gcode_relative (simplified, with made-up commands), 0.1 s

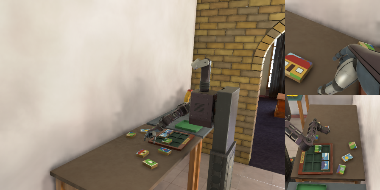R 415 64 73, -2 43 -90, 100 3 0, 48, tips 12 -2 104, 12 80 105, 5 37 62, -9 34 55, -18 33 50. Base. Camera -389 1450 767, 52 -83 -21, -84 -54 3

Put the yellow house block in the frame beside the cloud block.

G91 G1 X-1.3 Y18.8 Z-4.2
